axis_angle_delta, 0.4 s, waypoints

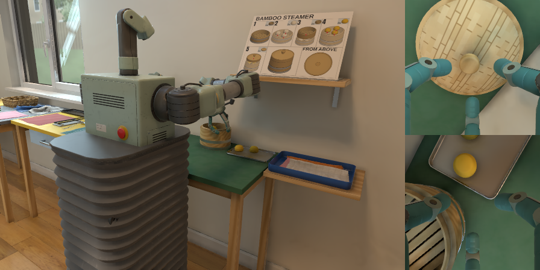R 564 -89 125, 26 -34 -90, -96 -4 -26, 56, tips 0 -36 147, 31 18 147, -31 18 147. L 641 421 93, 0 0 -100, 51 86 0, 54, tips 0 35 147, 30 -17 146, -30 -18 147. Base. Camera -643 -717 484, 81 51 -28, 54 -84 3

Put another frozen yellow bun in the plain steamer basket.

right position: 2.2 -8.1 -7.5; rotation: 0.77 0.63 -0.01 19.6; gripper: 5.6; thumb: 0.0 0.0 0.0; index: 0.0 0.0 0.0; middle: 0.0 0.0 0.0
left position: 0.0 0.0 0.0; rotation: 0.99 -0.16 -0.02 0.1; gripper: 5.5; thumb: 0.0 0.0 0.0; index: 0.0 0.0 0.0; middle: 0.0 0.0 -0.1
base: 0.0 0.0 0.0
